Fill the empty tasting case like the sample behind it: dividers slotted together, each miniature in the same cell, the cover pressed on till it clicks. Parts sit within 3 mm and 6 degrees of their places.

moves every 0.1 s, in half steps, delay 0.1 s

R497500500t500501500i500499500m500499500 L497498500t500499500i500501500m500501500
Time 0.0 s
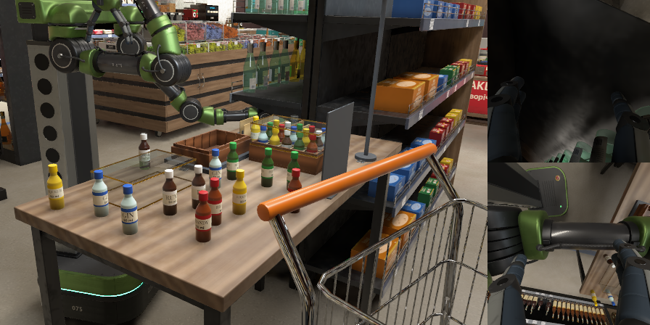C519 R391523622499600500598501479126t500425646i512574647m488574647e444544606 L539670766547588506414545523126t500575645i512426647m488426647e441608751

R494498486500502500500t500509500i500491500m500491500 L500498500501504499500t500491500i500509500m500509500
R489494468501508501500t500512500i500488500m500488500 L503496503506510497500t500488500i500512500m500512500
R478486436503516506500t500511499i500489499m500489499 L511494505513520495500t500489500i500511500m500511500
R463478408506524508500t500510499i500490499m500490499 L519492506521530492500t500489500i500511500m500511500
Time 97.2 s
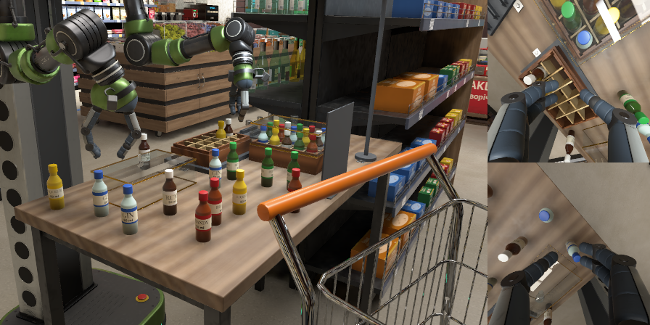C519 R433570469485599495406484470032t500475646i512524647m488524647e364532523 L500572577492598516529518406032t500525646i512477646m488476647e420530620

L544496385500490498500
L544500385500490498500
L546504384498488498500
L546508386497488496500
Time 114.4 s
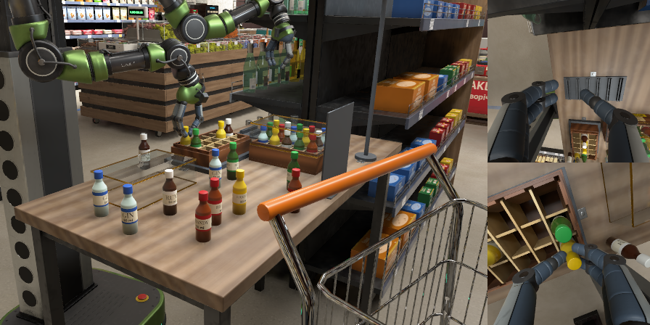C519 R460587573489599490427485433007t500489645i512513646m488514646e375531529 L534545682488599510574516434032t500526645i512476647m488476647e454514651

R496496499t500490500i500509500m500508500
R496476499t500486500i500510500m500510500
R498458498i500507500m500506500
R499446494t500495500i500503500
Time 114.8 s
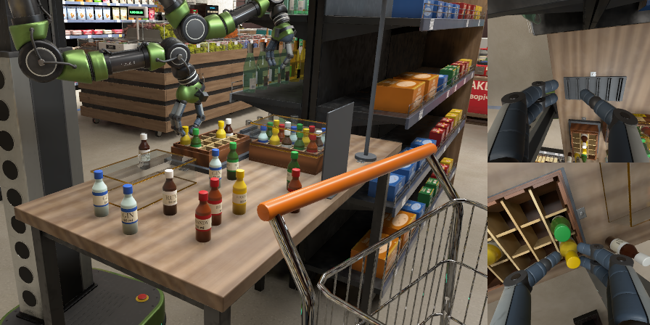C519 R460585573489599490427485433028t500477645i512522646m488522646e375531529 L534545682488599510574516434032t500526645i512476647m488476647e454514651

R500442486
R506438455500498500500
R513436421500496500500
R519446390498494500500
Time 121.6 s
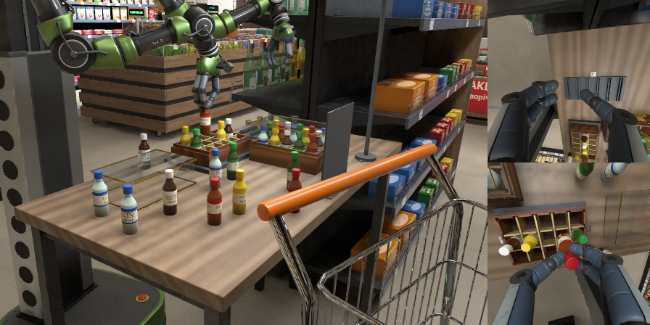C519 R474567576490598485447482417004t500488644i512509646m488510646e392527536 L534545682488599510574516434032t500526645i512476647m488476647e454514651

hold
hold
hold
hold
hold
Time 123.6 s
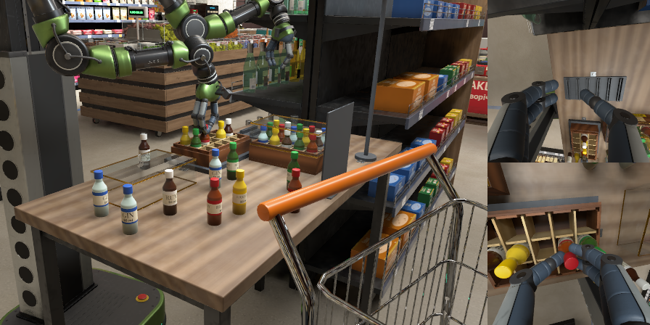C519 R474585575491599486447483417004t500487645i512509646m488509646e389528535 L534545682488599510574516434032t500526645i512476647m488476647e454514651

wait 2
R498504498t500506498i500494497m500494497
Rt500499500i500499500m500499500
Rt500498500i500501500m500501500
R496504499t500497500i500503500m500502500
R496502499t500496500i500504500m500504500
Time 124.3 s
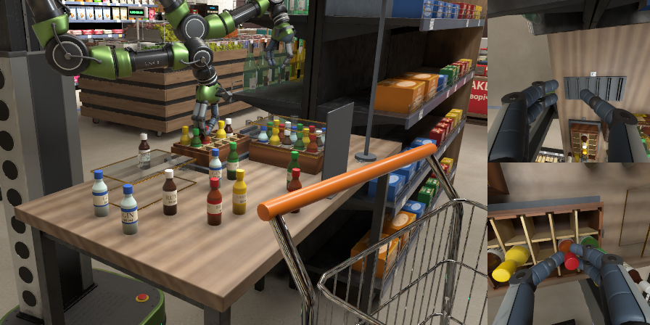C519 R474586575491599486447483417007t500486645i512510646m488510646e390528535 L534545682488599510574516434032t500526645i512476647m488476647e454514651

R496494499t500491500i500510500m500510500
R498476498t500490501i500514500m500514500
R498458498t500494501i500511500m500511500
R495448495i500505500m500505500
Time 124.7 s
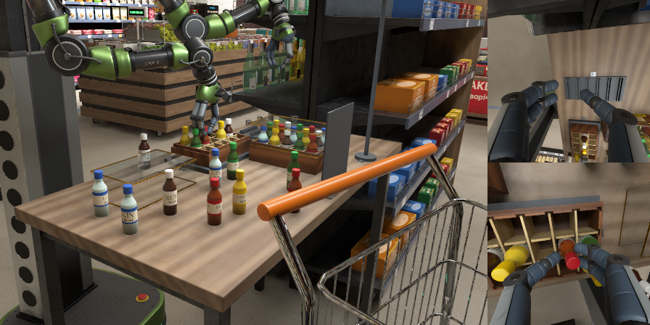C519 R474586575491599486447483417024t500478645i512519646m488519646e389528535 L534545682488599510574516434032t500526645i512476647m488476647e454514651

R490446485500502498500t500499500
R475446455500504500500
R459450423500506500500
R445466395500508500500
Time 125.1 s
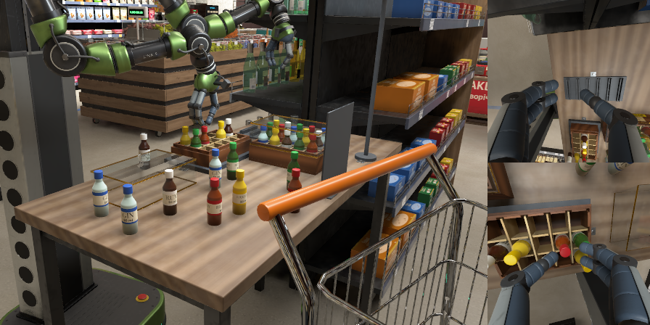C519 R472576573491599486446484417032t500475645i512524646m488524646e388528534 L534545682488599510574516434032t500526645i512476647m488476647e454514651

R439480383500510500500
R436492378498510500500
R436498378498510500500
R436500378498508500500
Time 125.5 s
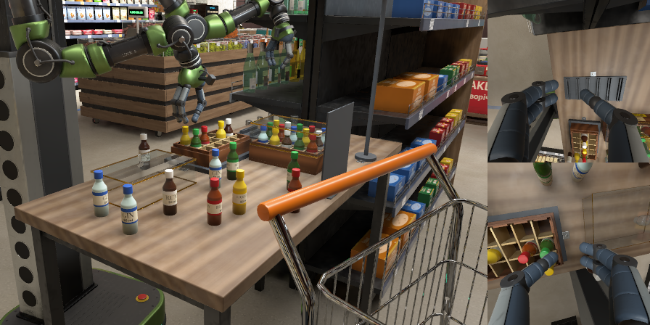C519 R463572553491599487442484420032t500475645i512524646m488524646e375531527 L534545681488599510574516434032t500526645i512476647m488476647e454514651

R438500378498508502500
R438500378498510502500
R438500377498510500500
R436502378498510500500
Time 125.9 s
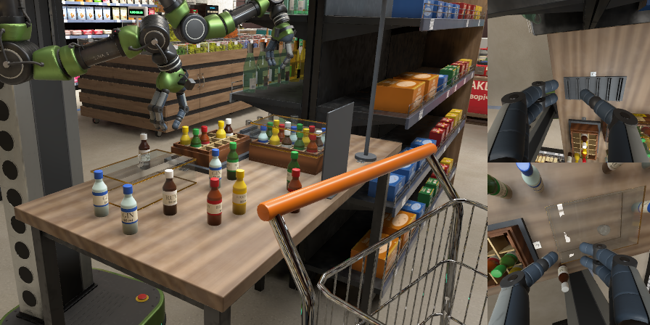C519 R452572532490599488437484424032t500475645i512524646m488524646e362532524 L534545682488599510574516434032t500526645i512476647m488476647e454514651

R436500378498508500500
R436500378498510500500
R436500378498510500500
R438502378498510500500
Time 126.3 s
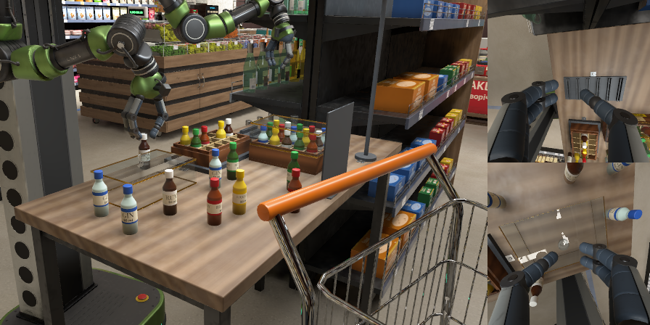C519 R441572510489599488433484428032t500475645i512524646m488524646e353531527 L534545682488599510574516434032t500526645i512476647m488476647e454514651

R438504376498508502500
R440514379498508502500
R443526387498508502500
R458538417498506500500
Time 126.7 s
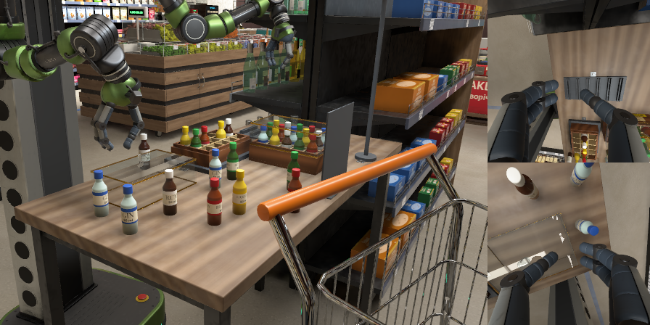C519 R430573489488599489429484431032t500475645i512524646m488524646e354531530 L534545682488599510574516434032t500526645i512476647m488476647e454514651

R473542449498504500500
R487532478
R495516491
hold
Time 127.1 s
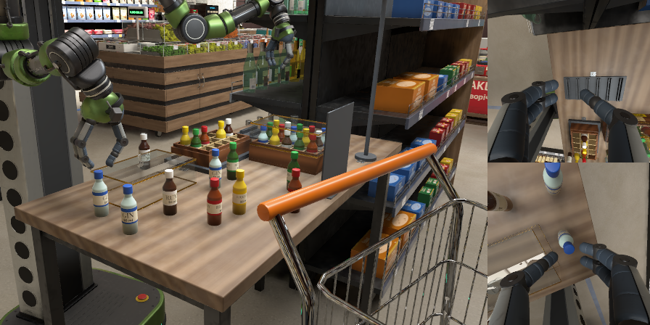C519 R424580478488599489427484434032t500475645i512524646m488524646e356531531 L534545681488599510574516434032t500526645i512476647m488476647e454514651

hold
hold
hold
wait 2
R498500500
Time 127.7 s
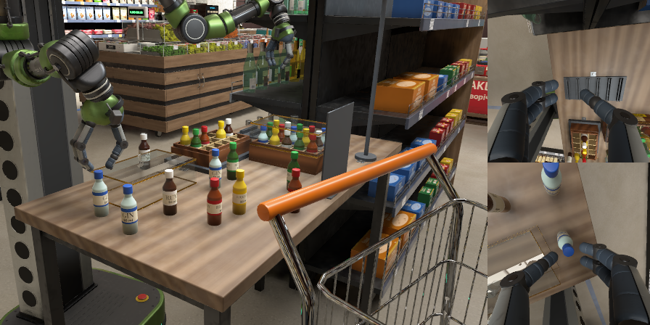C519 R424580477488599488427483434032t500475645i512524646m488524646e356531531 L534545682488599510574516434032t500526645i512476647m488476647e454514651

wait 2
R498500498
hold
R498504498t500504500i500497500m500497500
R498522498i500496500m500496500
R500542498500500502500t500504500m500496500
R500546498t500504500i500496500m500496500
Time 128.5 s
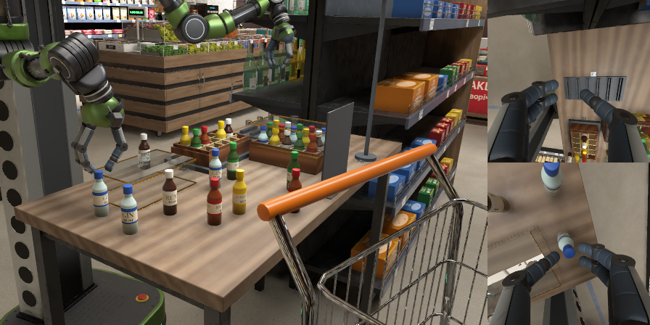C519 R424583477487599489427483434025t500479645i512521646m488521646e356531531 L534545682488599510574516434032t500526645i512476647m488476647e454514651

R500538498t500504500i500496500m500496500
Rt500504500i500496500m500496500
Rt500504500i500496500m500496500
R498502500t500504500i500496500m500496500
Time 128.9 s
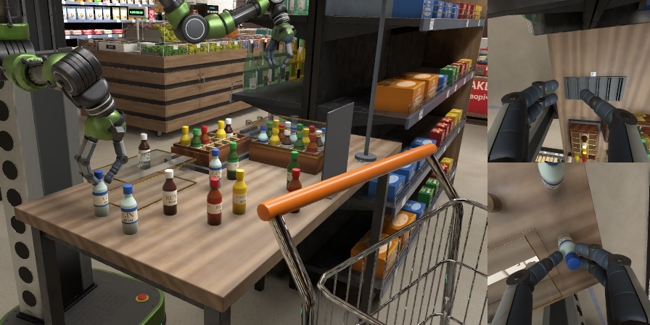C519 R425588477487598489427482434017t500483645i512517646m488517646e356531531 L534545682488599510574516434032t500526645i512476647m488476647e454514651

Rt500504500i500496500m500496500
Rt500504500i500496500m500496500
R498496498t500504500i500496500m500496500
R498480498t500501500i500501500m500499500
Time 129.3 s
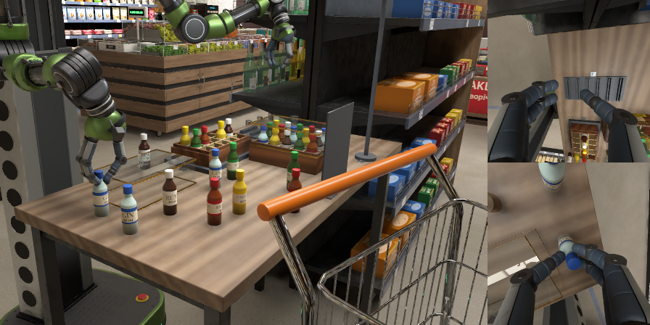C519 R425588478487598489427483434009t500487646i512513646m488514647e356531531 L534545682488599510574516434032t500526645i512476647m488476647e454514651

R498458500t500509496i500494498m500493497
R501424508t500516491i500488495m500487494
R506398517t500517491i500486494m500486494
R515386534500498500500m500485494
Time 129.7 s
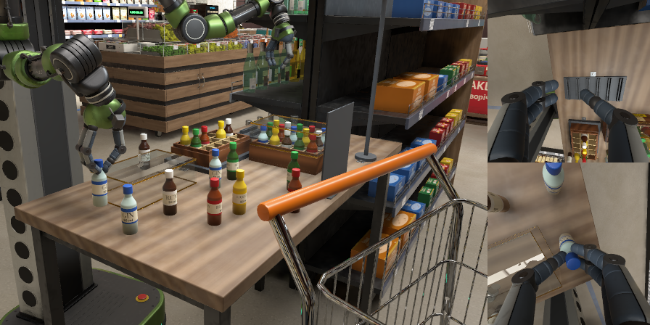C519 R425580478487598488427483434004t500490644i512512646m488513646e356531531 L534545681488599510574516434032t500526645i512476647m488476647e454514651

R523388551i500486494
R532402572500496500500t500515493m500484493
R541416587502494500500
R547434600502490500500
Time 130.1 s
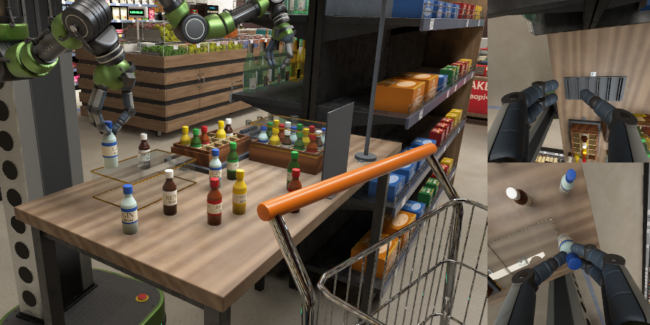C519 R430561488487598487428482433004t500491644i512511646m488512646e357532528 L534545682488599510574516434032t500526645i512476647m488476647e454514651

R551448606502486500500
R554464611502482500500
R555474615502478500500
R555484617502474500500
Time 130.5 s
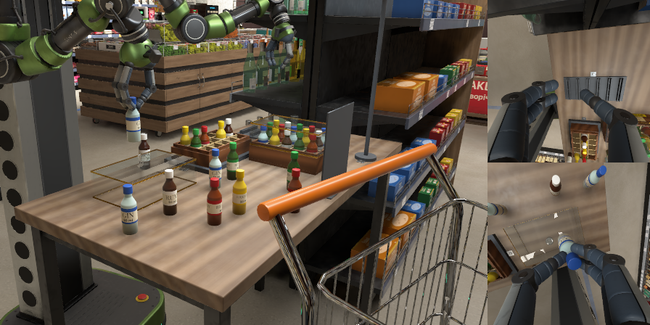C519 R440552507488598486435482427004t500491644i512511646m488512646e360532525 L534545682488599510574516434032t500526645i512476647m488476647e454514651

R555490617502470500500
R557496619502466500500
R557498619502462500500
R555500617502458500500
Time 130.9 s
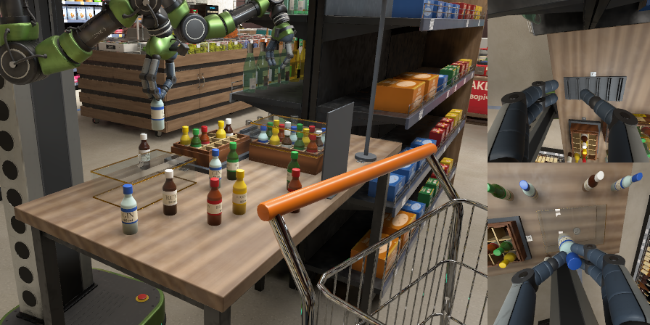C519 R450550528490598484450482416004t500491644i512511646m488512646e368532524 L534545682488599510574516434032t500526645i512476647m488476647e454514651

R554500611502456498500t500514494
R551500606502454498500
R549500600502454500500
R544498595502454500500
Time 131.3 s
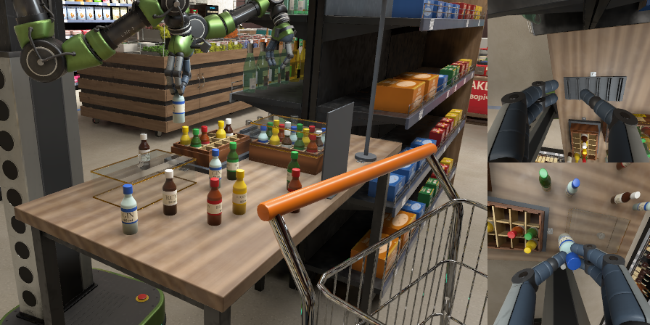C519 R460550548495598482474482405004t500490644i512511646m488512646e380530527 L534545682488599510574516434032t500526645i512476647m488476647e454514651

R541498589502454500500
R538498583502454500500
R538498579502454500500t500513494i500488494m500486493
R535500576502454498500
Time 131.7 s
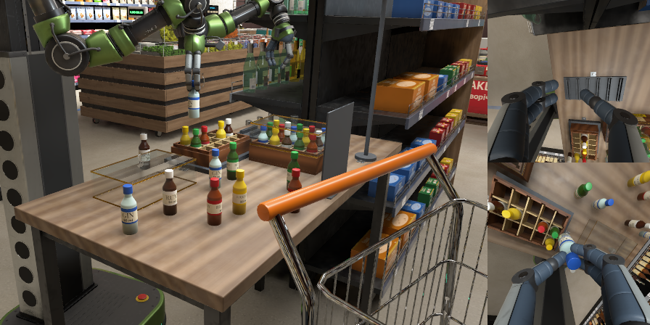C519 R468550564500598482502482402004t500490644i512511646m488512646e391527532 L534545682488599510574516434032t500526645i512476647m488476647e454514651

R535504574502454498500
R532514570502454500500
R530528568502456500500
R524556557500462500500
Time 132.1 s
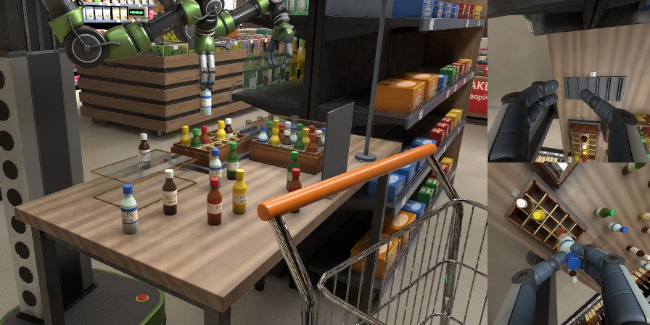C519 R475552577505598483530483406004t500490644i512511646m488512646e401523539 L534545682488599510574516434032t500526645i512476647m488476647e454514651

R520578544500470498500t500514493i500487494m500485493
R510580525500482500500
R503564510502492498500
R498538502
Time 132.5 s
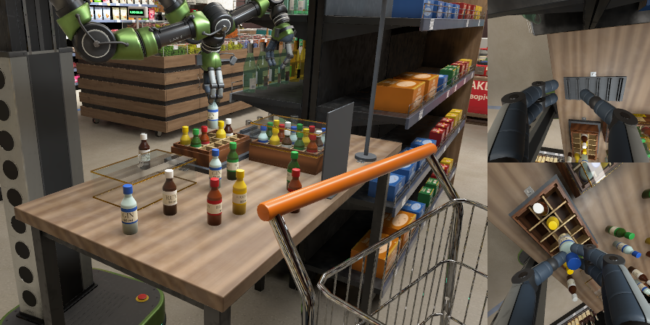C519 R479565585507598484545482412004t500490644i512511646m488512646e404520543 L534545682488599510574516434032t500526645i512476647m488476647e454514651

hold
Rt500515494i500486494m500484493
hold
hold
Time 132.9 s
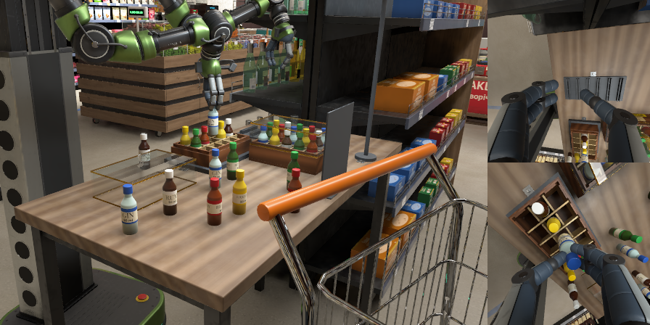C519 R479568585508598485545483412004t500490644i512511646m488512646e404521542 L534545681488599510574516434032t500526645i512476647m488476647e454514651

hold
Rt500514494i500487494m500485493
R496496499
Rt500512494i500488494
Rt500512495m500486494
Ri500488495
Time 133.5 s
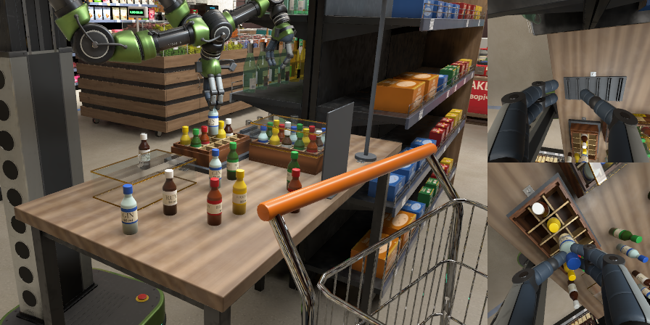C519 R479568585508598485545483412004t500490644i512511646m488512646e404521542 L534545682488599510574516434032t500526645i512476647m488476647e454514651

hold
hold
R498508498502500502500
R497522496505500503500
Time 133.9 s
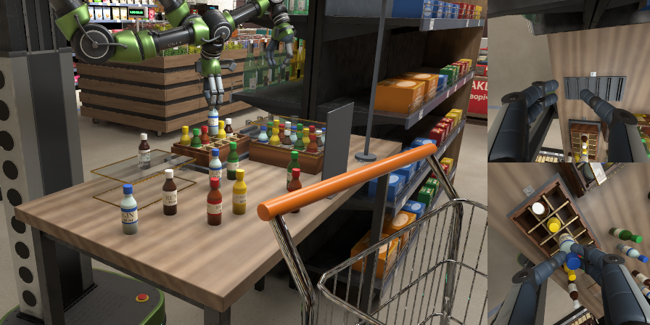C519 R479568585508598485545483412004t500490644i512511646m488512646e404521542 L534545682488599510574516434032t500526645i512476647m488476647e454514651

R497534496505500503500
R497544496
R498554498
R496560499
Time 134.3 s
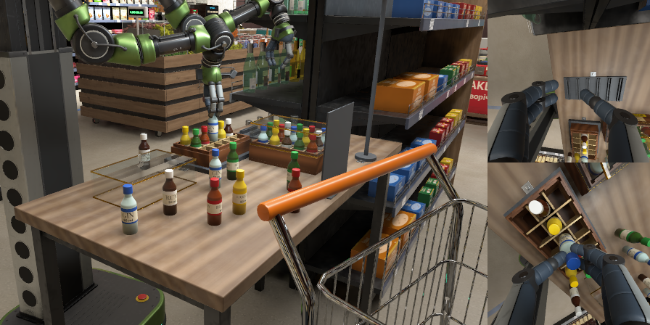C519 R479575585506599487545485412004t500490644i512511646m488512646e404521542 L534545682488599510574516434032t500526645i512476647m488476647e454514651

R496556501t500511495i500489495
R498544500
R498530498
R498516498
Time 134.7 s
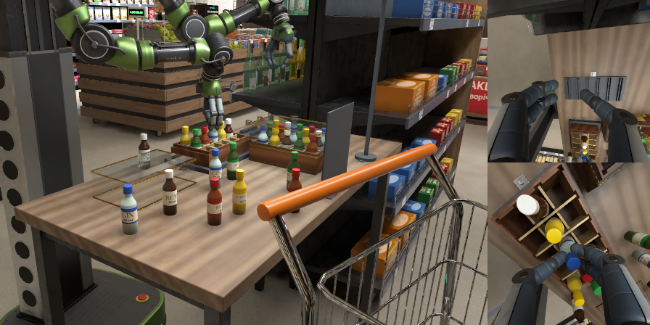C519 R479585585506599487545485412004t500490644i512511646m488512646e404521542 L534545682488599510574516434032t500526645i512476647m488476647e454514651

R498506498
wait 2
R496502499t500508496i500491496m500490495
Rt500503499i500497499m500496499
R496504499t500499500i500501500m500501500
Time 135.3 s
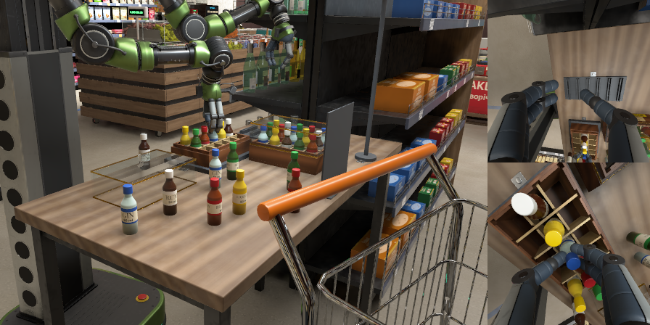C519 R479586585506599487545485412005t500489644i512511646m488512646e404521542 L534545682488599510574516434032t500526645i512476647m488476647e454514651

Rt500498500i500502500m500502500
R498500498t500496500i500503500m500503500
R498494498t500495500i500504500m500504500
R498476498t500487501i500512500m500511500
R498458498t500489501i500510500m500509500
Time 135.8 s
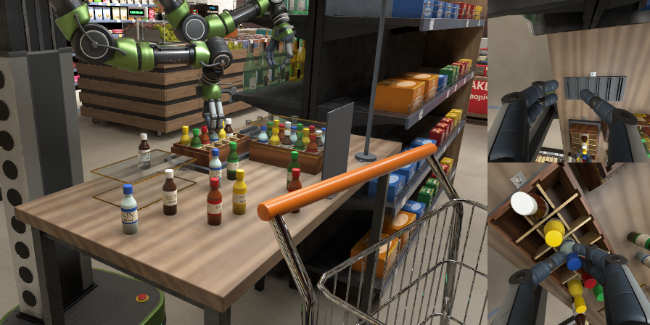C519 R479586585506599487545485412014t500485644i512515646m488516646e404521542 L534545682488599510574516434032t500526645i512476647m488476647e454514651

R497448494
R502446486500504500500m500502500
R514448458500514500500
R528450425498524500500
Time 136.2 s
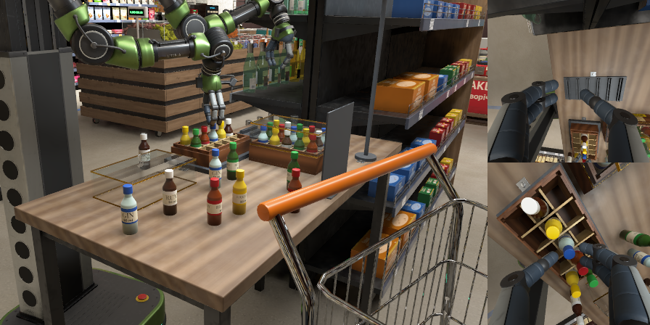C519 R479579584506599487545485412031t500475645i512524646m488524646e403521541 L534545682488599510574516434032t500526645i512476647m488476647e454514651

R540464395498534500500
R546478380498540498500
R547492374498542498500
R547500376498542498500
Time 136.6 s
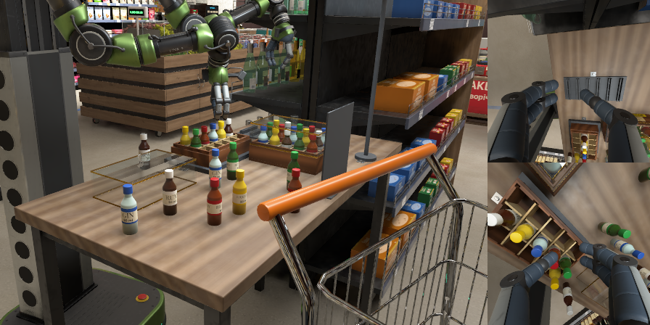C519 R485572568504599485528485405032t500475645i512524646m488524646e405521536 L534545682488599510574516434032t500526645i512476647m488476647e454514651

R548512380498540498500
R543524389496538499500
R531534419498528498500
R517538451498516498500
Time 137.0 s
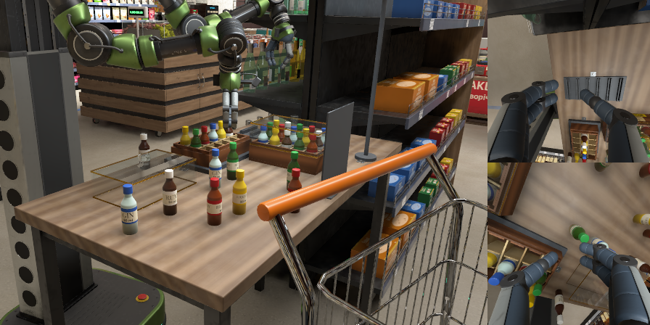C519 R494574547500599484503484401032t500475645i512524646m488524646e408520529 L534545682488599510574516434032t500526645i512476647m488476647e454514651

R505528479
hold
hold
R496498499500500500500
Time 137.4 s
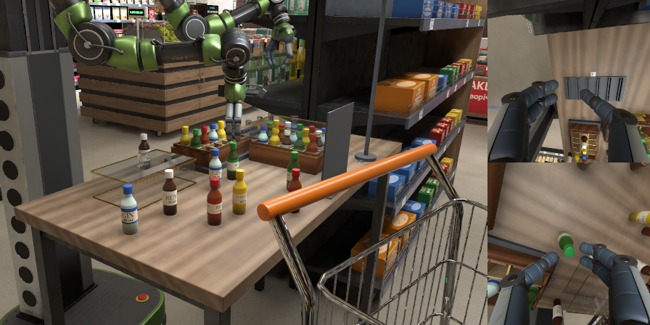C519 R497579541499599483496483402032t500475645i512524646m488524646e409520527 L534545682488599510574516434032t500526645i512476647m488476647e454514651

hold
R498502498t500504500i500497500m500496500
R498524498500502500500
R496546499t500505500i500496500m500496500
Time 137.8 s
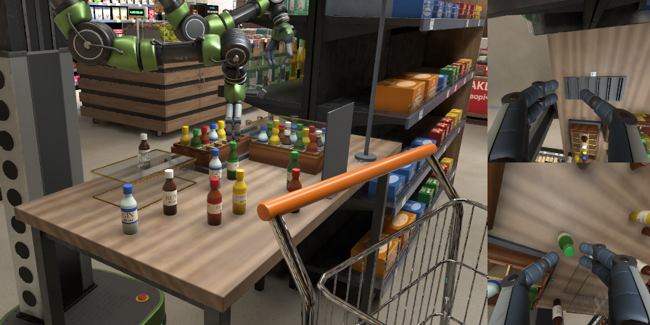C519 R496580540499598483496483402029t500477645i512523646m488522646e409520527 L534545682488599510574516434032t500526645i512476647m488476647e454514651

R494550499t500505500i500496500m500496500
R496538499t500505500m500496500
R498520498t500505500i500497500m500496500
Rt500505500i500497500m500496500
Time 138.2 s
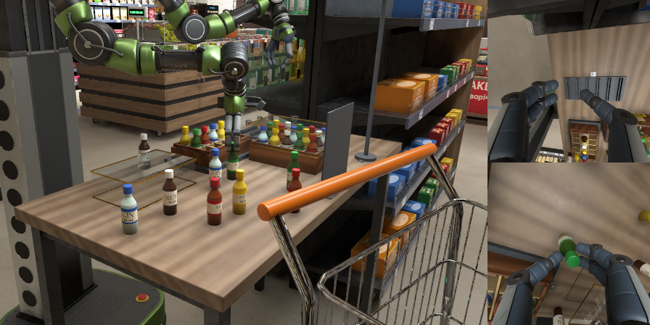C519 R496588540499598483495483402018t500483645i512519646m488518646e410520527 L534545682488599510574516434032t500526645i512476647m488476647e454514651

Rt500505500i500496500m500496500
Rt500504500i500497501m500495500
Rt500501500i500496501m500498500
R496496501t500499500i500496500m500501500
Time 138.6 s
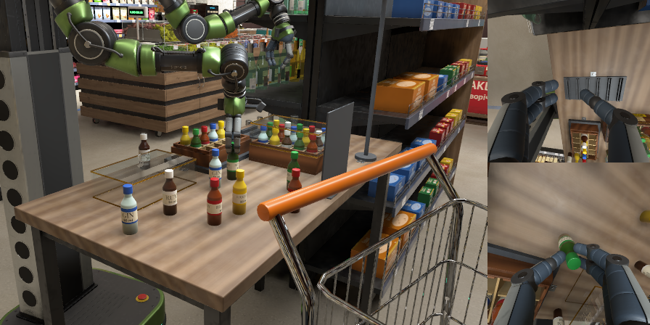C519 R496588540499598483495483402010t500487646i512515647m488514647e410520527 L534545682488599510574516434032t500526645i512476647m488476647e454514651

R496480501i500495500
R496458501t500508497i500496498m500494498
R495426505t500514494i500492496m500488496
R490400514t500514494
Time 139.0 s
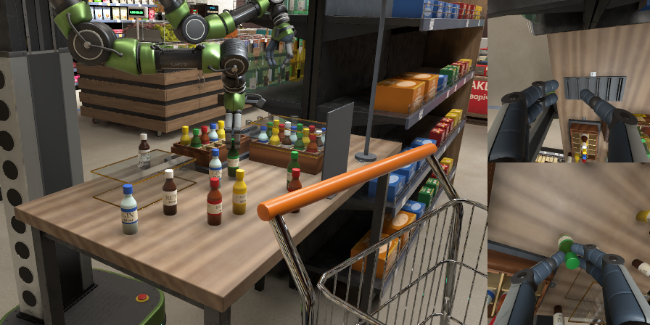C519 R496584541499598483495483402007t500488645i512511646m488514647e409520527 L534545682488599510574516434032t500526645i512476647m488476647e454514651

R480386531t500512494i500491496m500488495
R471386549t500513494i500491496m500487495
R461398568t500514493i500489495m500486494
R453414583t500515493i500488495m500485494
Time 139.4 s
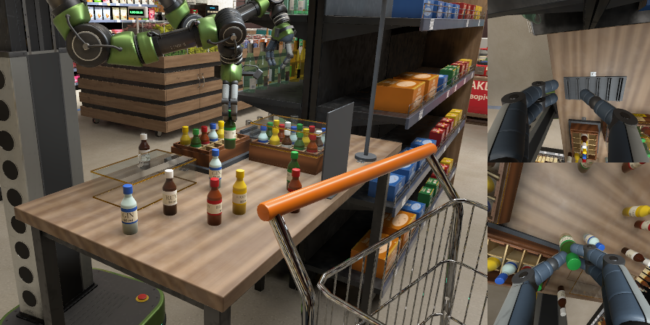C519 R493565547500598483495483402004t500490644i512511646m488513646e408521529 L534545682488599510574516434032t500526645i512476647m488476647e454514651

R447434598
R443452607
R439468612
R437482614
